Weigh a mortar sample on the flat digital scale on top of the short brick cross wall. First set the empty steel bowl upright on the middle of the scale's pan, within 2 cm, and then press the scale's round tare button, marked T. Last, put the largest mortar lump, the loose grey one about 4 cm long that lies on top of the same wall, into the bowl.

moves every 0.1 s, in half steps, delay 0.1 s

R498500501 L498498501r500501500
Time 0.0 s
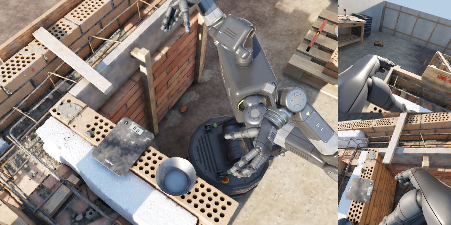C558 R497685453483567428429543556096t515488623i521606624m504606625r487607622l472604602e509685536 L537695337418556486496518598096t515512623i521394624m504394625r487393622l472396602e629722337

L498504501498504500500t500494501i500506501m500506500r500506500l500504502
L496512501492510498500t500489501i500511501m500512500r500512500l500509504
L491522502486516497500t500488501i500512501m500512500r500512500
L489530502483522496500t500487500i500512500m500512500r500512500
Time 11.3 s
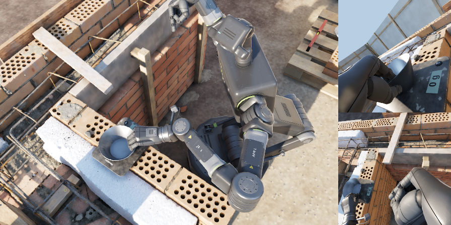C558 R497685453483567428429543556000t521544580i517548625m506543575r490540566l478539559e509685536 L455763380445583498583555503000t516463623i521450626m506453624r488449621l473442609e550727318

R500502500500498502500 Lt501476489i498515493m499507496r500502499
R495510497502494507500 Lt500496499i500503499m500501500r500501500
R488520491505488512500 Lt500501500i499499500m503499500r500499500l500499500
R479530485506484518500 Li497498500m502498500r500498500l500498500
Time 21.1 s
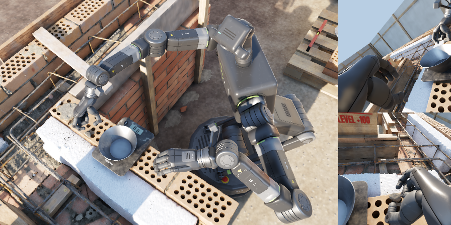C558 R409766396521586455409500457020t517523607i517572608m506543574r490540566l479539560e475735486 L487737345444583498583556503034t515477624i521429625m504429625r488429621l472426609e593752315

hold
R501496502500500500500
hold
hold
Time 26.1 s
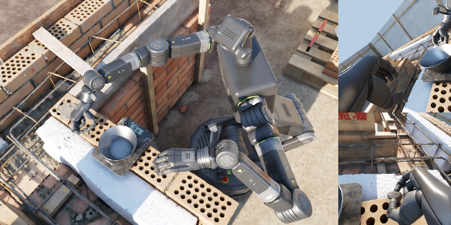C558 R405771395521586455409500458006t518531607i518560608m506544564r490541557l479540552e478738475 L487737345444583498583556503034t515477624i521429625m504429625r488429621l472426609e593752315

R518474494505498505500
R532452485510496511500r500501499l500501499
R551432475517494516500
R565428468522492520500
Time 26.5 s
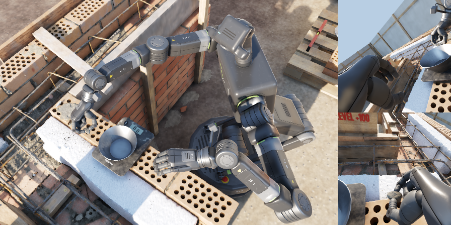C558 R407766393519589458410498456006t518531607i518560608m506545562r490542556l478541551e478735477 L487737345445583498583556503034t515477624i521429625m504429625r488429621l472426609e593752315

R568438465525490525500
R563458468525490525500
R559472469527490525500
R558480471527490525500
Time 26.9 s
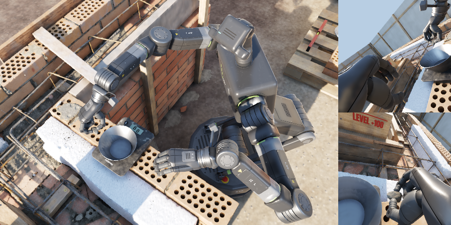C558 R419755386506596474414492450006t518531607i518560608m506545562r490542556l478542551e481723477 L487736345444583498583556503034t515477624i521429625m504429625r488429621l472426609e593752315

R559486469526488527500e521478472
R558490471526490527500e518490467
R552496473525490525500e520492468
R542506479522492522500e515500471
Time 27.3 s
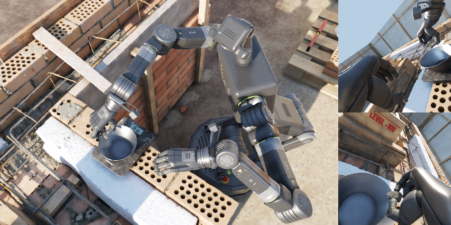C558 R430752381489599493419487442006t518531607i518560608m506545562r490542556l478542551e485718472 L487736345444583498583556503034t515477624i521429625m504429625r488429621l472426609e593751315

R535516484515494514500e508510477 Le504496501
R525528490508496508500e499520485
R516540494
R508554500e488534497
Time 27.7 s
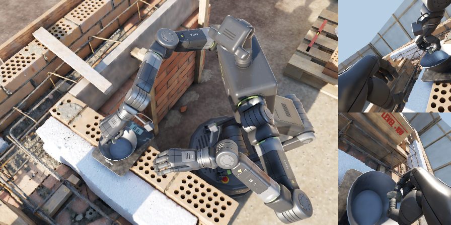C558 R437755377478597503424485437006t518531607i518560608m506545562r490542556l478542551e486718468 L487736345445583498583556503034t515477624i521429625m504429625r488429621l472426609e593751315

R503556503e486540499
R503552503500500500500e488540499
R501540502e492532498
R501528502e495526497
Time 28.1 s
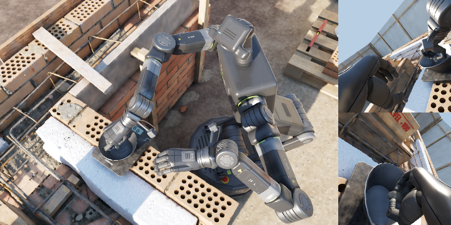C558 R438767377478597504424485437006t518531607i518560608m506545562r490542556l478542551e483725469 L487736345444583498583556503034t515477624i521429625m504429625r488429621l472426609e593751315

R501512502
hold
hold
Rt499504498i501495498
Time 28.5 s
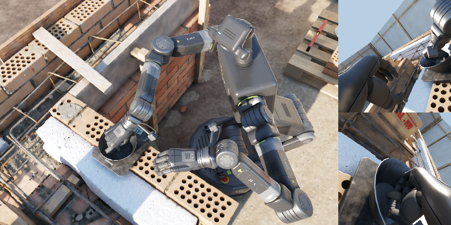C558 R438771376477597504424485437006t518531607i518560608m506545562r490542556l478542551e483729469 L487736345444583498583556503034t515477624i521429625m504429625r488429621l472426609e593751315

Rt500501499i500498499
Rt500499500i500501500
Rt500498500i500501500
Rt500497500i500502500
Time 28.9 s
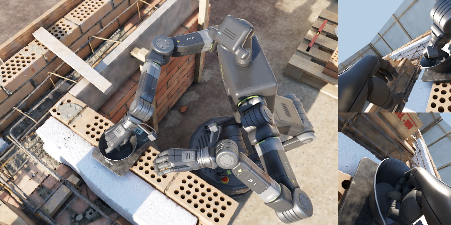C558 R438771376478597504424485437007t518531607i518562608m506545562r490542556l478542551e483729469 L487737345444583498583556503034t515477624i521429625m504429625r488429621l472426609e593751315

Rt500497500
Rt500497500i500503500
Rt500499500i500503500m500499504r500500503l500498503
R501494502i500502499m500499506r500499504
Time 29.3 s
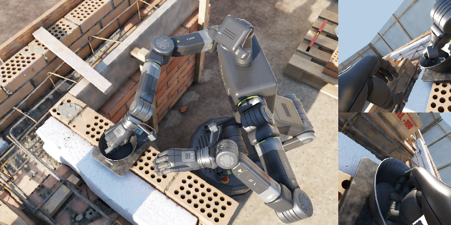C558 R438771376478597504424485437012t518527607i518564608m506545562r490542556l478542551e483729469 L487737345444583498583556503034t515477624i521429625m504429625r488429621l472426609e593751315

R501480502m500501507r500498507l501498506
R501460502t500501500m500500506
R501436502m500500506r500500504l501500502
R503418505m500499504r500500502l500500502
